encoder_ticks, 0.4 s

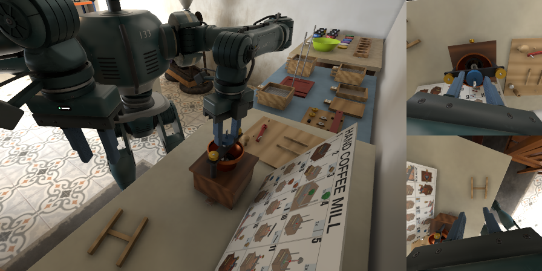R joints 108 27 -89 82 -75 102 87, 496 -118 273, 0 -1 -100, -50 -86 1, 40. L joints 100 39 -90 100 99 -95 71, 459 159 190, 0 0 -100, -17 98 0, 43. Torso joints 353. Base. Camera 804 -62 512, -72 32 -62, 42 91 -2
3279,2356,1036,2986,1194,3205,3040,40,3187,2496,1019,3189,3173,970,2858,43,353,0,0,2048

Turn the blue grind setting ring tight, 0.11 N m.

3278,2357,1036,2987,1193,3203,3040,40,3204,2493,994,3187,3182,981,3467,43,354,0,0,2048
